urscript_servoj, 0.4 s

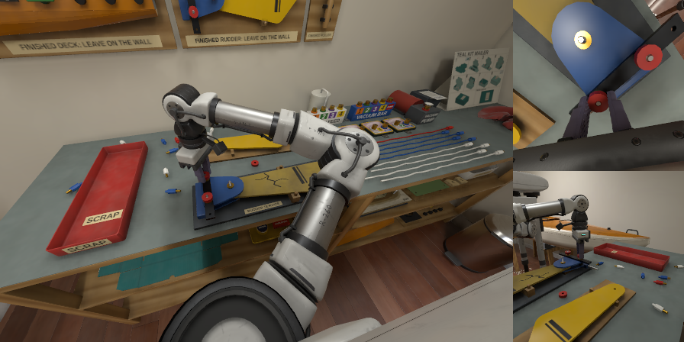R joints 57 102 -74 117 -72 98 5, 651 25 86, 0 1 -100, -85 53 0, 27. Torso joints 540. Base. Camera 248 -23 474, 68 -20 -71, -29 -96 0
servoj([0.9992, 1.7793, -1.2892, 2.0372, -1.2514, 1.7154, 0.0828])
rq_move(193)
set_torso([0.540])
set_base([0.000, 0.000, 0.0000])

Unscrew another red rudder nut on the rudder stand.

servoj([1.0028, 1.7785, -1.2889, 2.0445, -1.2567, 1.7134, -0.8453])
rq_move(255)
set_torso([0.541])
set_base([0.000, 0.000, -0.0003])
